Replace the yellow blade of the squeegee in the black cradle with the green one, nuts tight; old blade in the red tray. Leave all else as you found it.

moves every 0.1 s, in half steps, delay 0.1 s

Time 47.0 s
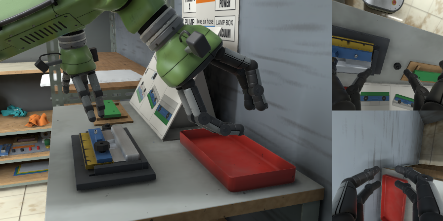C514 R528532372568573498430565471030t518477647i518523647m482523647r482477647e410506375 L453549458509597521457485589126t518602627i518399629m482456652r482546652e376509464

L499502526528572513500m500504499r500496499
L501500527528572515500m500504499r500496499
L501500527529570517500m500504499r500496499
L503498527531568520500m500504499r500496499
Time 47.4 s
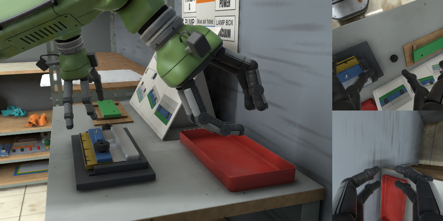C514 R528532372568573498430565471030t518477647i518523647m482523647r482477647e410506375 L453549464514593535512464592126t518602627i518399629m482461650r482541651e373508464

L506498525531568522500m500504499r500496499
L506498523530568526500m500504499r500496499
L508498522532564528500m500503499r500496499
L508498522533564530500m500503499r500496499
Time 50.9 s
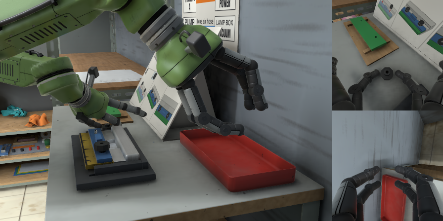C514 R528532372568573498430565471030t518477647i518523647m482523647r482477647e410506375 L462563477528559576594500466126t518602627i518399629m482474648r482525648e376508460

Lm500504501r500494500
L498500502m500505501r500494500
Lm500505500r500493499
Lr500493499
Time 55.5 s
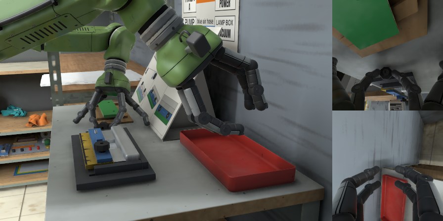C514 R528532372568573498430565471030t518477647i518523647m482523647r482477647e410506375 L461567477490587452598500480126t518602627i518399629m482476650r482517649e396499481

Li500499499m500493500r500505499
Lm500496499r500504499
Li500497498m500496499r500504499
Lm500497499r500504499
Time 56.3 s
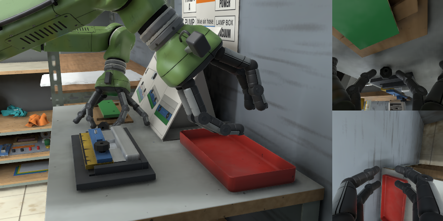C514 R528532372568573498430565471030t518477647i518523647m482523647r482477647e410506375 L461567477490587452598500480126t518602627i518399630m482467648r482527647e395499481

Lm500502499
hold
L498498500
L497496495504500499500
L495492493509500497500
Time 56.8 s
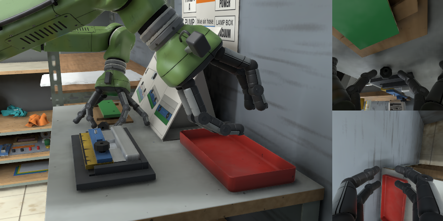C514 R528532372568573498430565471030t518477647i518523647m482523647r482477647e410506375 L461567477490587452598500480126t518602627i518399630m482469647r482531647e395499481

L492484486517500497500
L489480480523500494500
L482480478528500493500
L475484481530500493500
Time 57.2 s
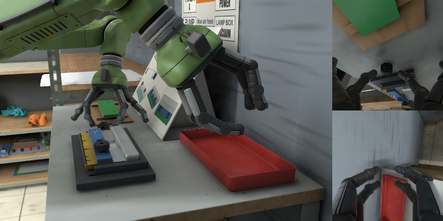C514 R528532372568573498430565471030t518477647i518523647m482523647r482477647e410506375 L460565474493593463598500480126t518602627i518399630m482469647r482531647e390500477

L467490490527500495500
L465498500521500498500
L474504510513500498500
L485504516508502499500
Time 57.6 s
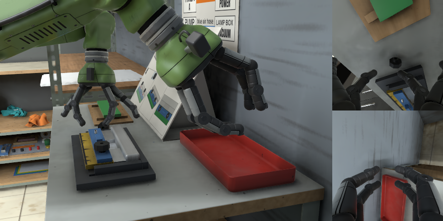C514 R528532372568573498430565471030t518477647i518523647m482523647r482477647e410506375 L454563472497598483598499480126t518602627i518399630m482469647r482531647e380501472

L493504519
L499500518
L500498512
L501498508
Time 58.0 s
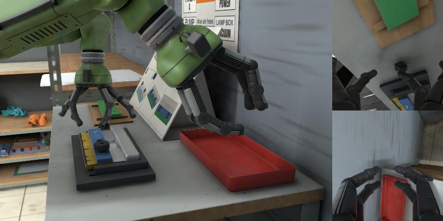C514 R528532372568573498430565471030t518477647i518523647m482523647r482477647e410506375 L452563476497599486598500480126t518602627i518399630m482469647r482531647e378501472

L499494504
L498486500502500498500
L496480497504500499500
L496474497504500499500
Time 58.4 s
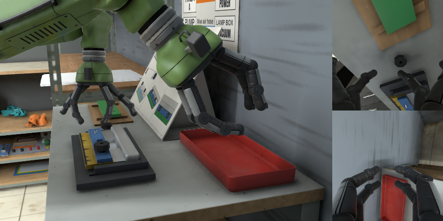C514 R528532372568573498430565471030t518477647i518523647m482523647r482477647e410506375 L453562477498599487598500480126t518602627i518399630m482469647r482531647e378500472

L497468495506500499500
L497466493506500499500
L497474495504500499500e500500498
L496484497504500501500e502504498
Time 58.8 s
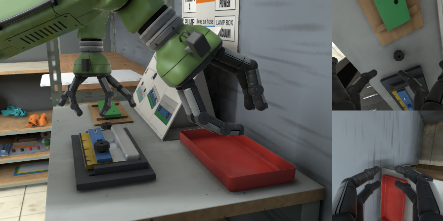C514 R528532372568573498430565471030t518477647i518523647m482523647r482477647e410506375 L453556476499600491598499480126t518602627i518399630m482469647r482531647e377498471

L498490500e504502499
Re502494500
hold
hold
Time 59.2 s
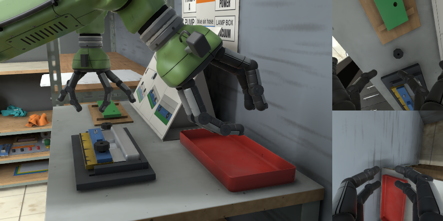C514 R528532372568573498430565471030t518477647i518523647m482523647r482477647e410506375 L452553476499600493598500480126t518602627i518399630m482469647r482531647e377499471

hold
hold
Lt500499501i500501501m500498500r500502500
Lt500492507i500507506m500488503r500512503
Lt500483514i500517512m500473503r500527503
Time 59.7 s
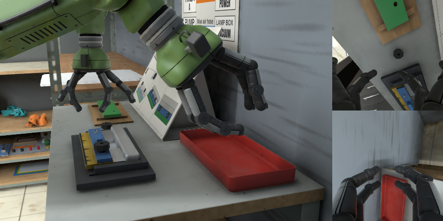C514 R528532372568573498430565471030t518477647i518523647m482523647r482477647e410506375 L452553476498600493598500480126t518601628i518400630m482468647r482532647e377499471

Lt500477516i500523514m500468500r500532500
Lt500480512i500520511m500470497r500530497
Lm500481496
hold
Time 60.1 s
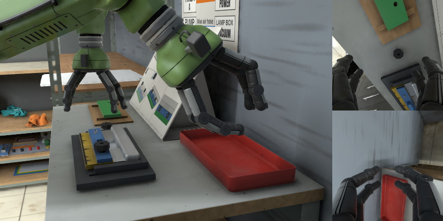C514 R528532372568573498430565471030t518477647i518523647m482523647r482477647e410506375 L452553476498600493598500480126t518577645i518423645m482432648r482568648e377499471

Lr500503499
Li500501501
L498492500t500493500i500507500m500506500r500495499
L498482500t500488500i500513500m500512500r500489499
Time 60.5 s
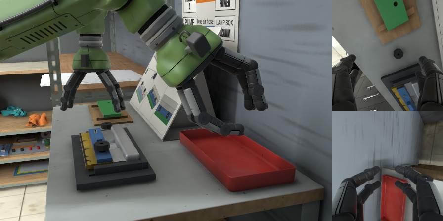C514 R528532372568573498430565471030t518477647i518523647m482523647r482477647e410506375 L452553476498600493598500480126t518574647i518426646m482426646r482573647e377499471

L500472490500508498500t500488500i500512500m500512500r500489500e504496499
L503460470500524498500t500491500i500512500m500511500r500489500e509496494
L512462445501544496500t500494500i500512500m500511500r500488500e516494489
L520480422501564496500t500496500i500512500m500512500r500489500e524496482
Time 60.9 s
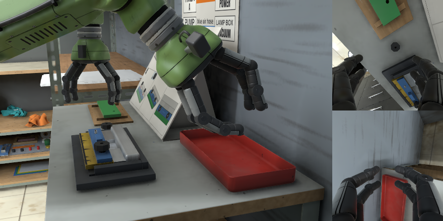C514 R528532372568573498430565471030t518477647i518523647m482523647r482477647e410506375 L453546472499600494595499467101t518559647i518442647m482442647r482559647e378498470

Re500492500 L521496406503578496500t500495500i500512500m500511500r500489500e529498477
L522500402501582494500t500494500i500512500m500512500r500488500
L524502403501580494500t500492500i500512500m500512500r500488500
L522504402501580496500t500491500i500512500m500512500r500488500
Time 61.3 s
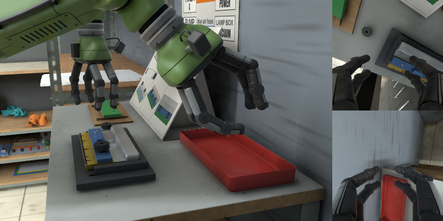C514 R528532372568573498430565471030t518477647i518523647m482523647r482477647e410505375 L459545451499600496560497420079t518552647i518457647m482456647r482544647e383496465

L522502402501582496500t500491500i500512500m500512500r500488500
L524502403501582496500t500491500i500512500m500512500r500488500
L521502406501578496500t500491500i500512500m500512500r500488500
L520502410499574496500t500488500i500505500m500506500r500494500
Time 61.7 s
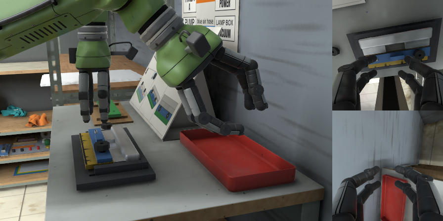C514 R528532372568573498430565471030t518477647i518523647m482523647r482477647e410505375 L464546430499600499503499400053t518540647i518471647m482470647r482530647e392493457

L518502422498566498500t500488500i500504500m500505500r500494500
L515500440500554498500t500488500i500502500
L510500455498538498500t500498499i500507499m500507499r500494499
L505500472498524498500t500493498i500514496m500514496r500486496
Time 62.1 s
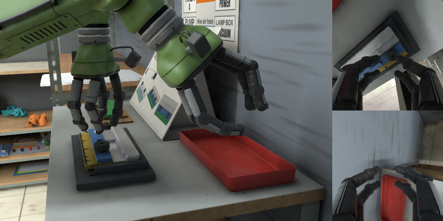C514 R528532372568573498430565471030t518477647i518523647m482523647r482477647e410505375 L468547414499600500458500409033t518526647i518477647m482477647r482523647e399489448

L500498488498514498500t500498500i500501500m500502500r500498500
L499498496t500491499i500506498m500507498r500493498
Lt500499501i500493502m500493502r500507502
hold
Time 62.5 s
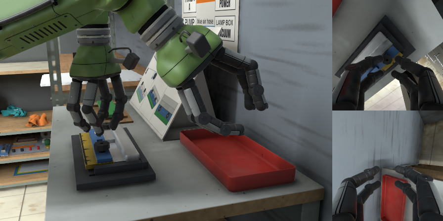C514 R528532372568573498430565471030t518477647i518523647m482523647r482477647e410505375 L469547411500600500450500414020t518520646i518484645m482485645r482515645e400488446

Lt500503501
L498502502
L498510502500498500500
L500520502i500499500m500499500
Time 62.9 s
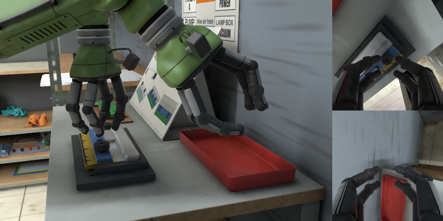C514 R528532372568573498430565471030t518477647i518523647m482523647r482477647e410505375 L469548411500600500450500413028t518522647i518478647m482478647r482522647e400488446

L500526502500496500500
L497524504
L497522504
L498516502500498498500
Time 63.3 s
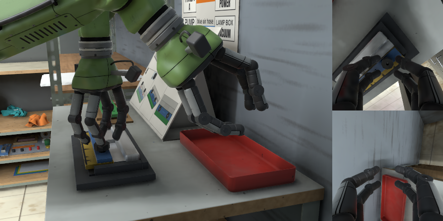C514 R528532372568573498430565471030t518477647i518523647m482523647r482477647e410505375 L470553411500600500452500412029t518523647i518478647m482478647r482522647e401491446

L498512502
L498508502
L498502502500500500500
hold
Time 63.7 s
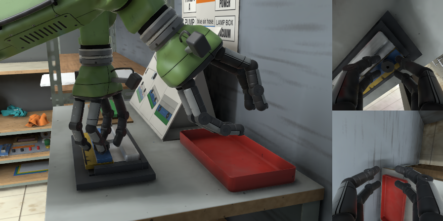C514 R528532372568573498430565471030t518477647i518523647m482523647r482477647e410505375 L470556411500600500453500412029t518523647i518478647m482478647r482522647e401492446

hold
Lt500497500i500503500m500503500r500497500
Lt500494500i500505500m500505500r500495500
Li500505500m500505500r500495500
L498498502500498500500t500494500i500505500m500505500r500495500
Lt500495500i500505500m500505500r500495500
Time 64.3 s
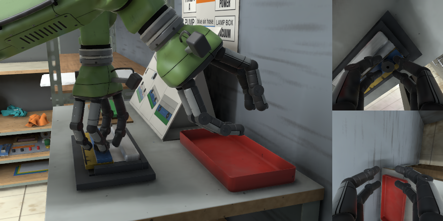C514 R528532372568573498430565471030t518477647i518523647m482523647r482477647e410505375 L470556411500600500453500412020t518518647i518482647m482482647r482518647e401492446

L498498502500500500500t500495500i500505500m500505500r500494500
Lt500495500i500505500m500505500r500494500
Lt500495500i500505500m500506500r500494500
Lt500495500i500505500m500506500r500494500
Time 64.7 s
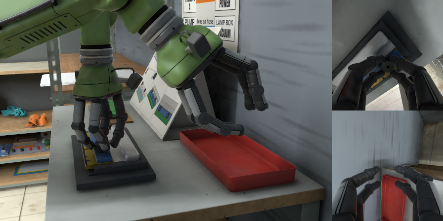C514 R528532372568573498430565471030t518477647i518523647m482523647r482477647e410505375 L470556411500600500453500412008t518511647i518487647m482487647r482513647e401492446

Lt500494500i500505500m500506500r500493499
L498500502500496500500i500505500m500507499r500493499
L498500502500488500500t500495498i500506498m500507497r500492497
L498500502500476500500t500488494i500516493m500517492r500482492
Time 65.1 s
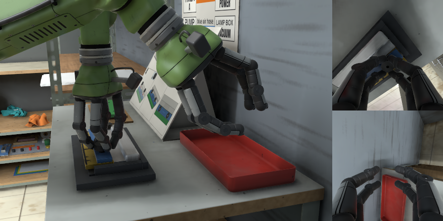C514 R528532372568573498430565471030t518477647i518523647m482523647r482477647e410505375 L469556411500600500454500411000t519507648i518491647m482491648r482509648e401492446

L500500502500462500500t500482490i500524487m500526486r500474486
L500498502500434498500t500486493i500519491m500520490r500479490
L498498502500408498500
L498496500500398500500t499487494i500517491m500519490r500480490
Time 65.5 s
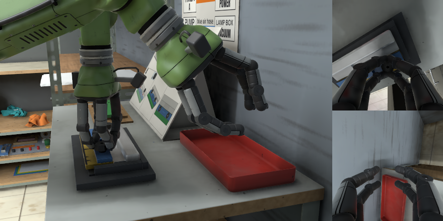C514 R528532372568573498430565471030t518477647i518523647m482523647r482477647e410505375 L469556411500600500485500401000t520504646i518495646m482495646r482505647e401494446

L500496500500396500500t499486493i500520489m500521489r500478488
L500496502500394498500t499485492i500522487m500523487r500476486
L498496502500396498500
L498496502500396498500
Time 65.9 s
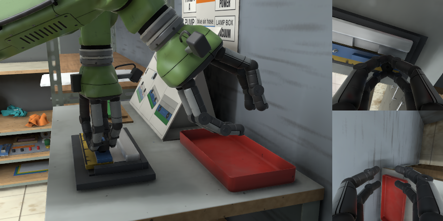C514 R528532372568573498430565471030t518477647i518523647m482523647r482477647e410505375 L469556411500600500560501420000t520503646i518495646m482495646r482505647e401497446

L500496502500396500500
L500496502500396500500t498485492m500523487
L500496502500396498500
L498498502500396498500
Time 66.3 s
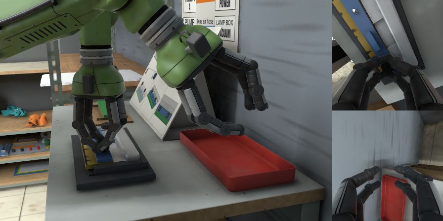C514 R528532372568573498430565471030t518477647i518523647m482523647r482477647e410505375 L469556411499600500599501486000t520503646i518495646m482495646r482504646e401500446

L498496502500394500500t498486492i500522488r500477487
L500496502500394500500e506504499
L500496502500396500500
L498496502500398500500
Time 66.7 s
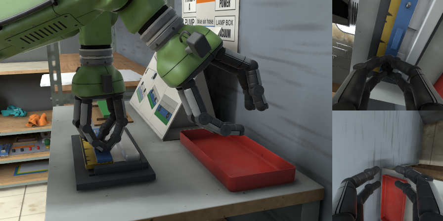C514 R528532372568573498430565471030t518477647i518523647m482523647r482477647e410505375 L470556411500600500578500562000t520502646i518495646m482495646r482504646e401502446

L498496500500396498500
L498496500500396498500
L498496502500396500500
L498496502498396500500
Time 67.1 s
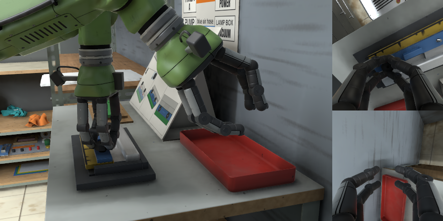C514 R528532372568573498430565471030t518477647i518523647m482523647r482477647e410505375 L469556411500600501511499599000t520503646i518494646m482495646r482504646e401505446

L498496500500394500500
L498496500500396500500i500523487
L498498502500396500500
L498496502500396498500
